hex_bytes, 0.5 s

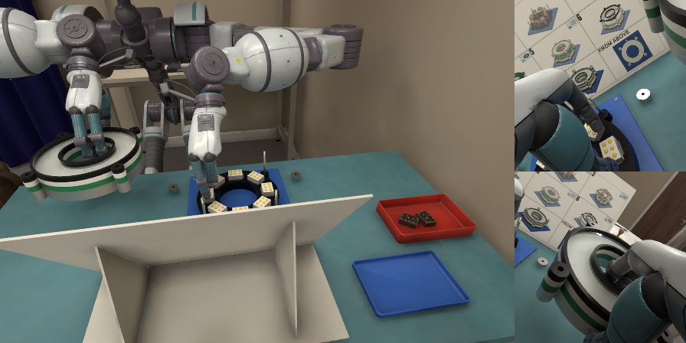R -364 343 581, 2 99 -16, 14 -16 -98, 47, tips 21 23 153, 33 91 154, 9 92 154. L -124 414 531, -2 100 -2, -13 1 99, 25, tips 23 -27 153, 23 -90 155, 9 -56 81. Base. Camera 482, -1 59 81, 100 2 0

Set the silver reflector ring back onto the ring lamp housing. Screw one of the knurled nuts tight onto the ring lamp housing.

800800800800800800B9B80080080080C8148068008008003AF90F5C27F67DC6F0CC97E37FA8007F78117F4800811873800800800
